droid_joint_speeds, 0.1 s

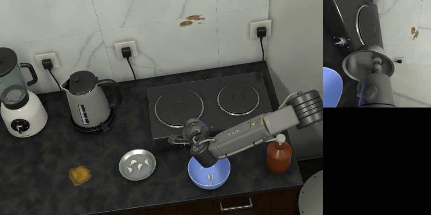R joints -36 62 -35 71 -39 69 27, 656 -18 167, 12 -91 -39, 5 -38 92, 0. Torso joints 522. Camera 679 1109 1660, 4 -63 -77, -99 8 -12

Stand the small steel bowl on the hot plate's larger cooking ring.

[0.55, -0.13, 0.25, -0.24, 0.43, -0.04, -0.35, 1.00, 0.000]
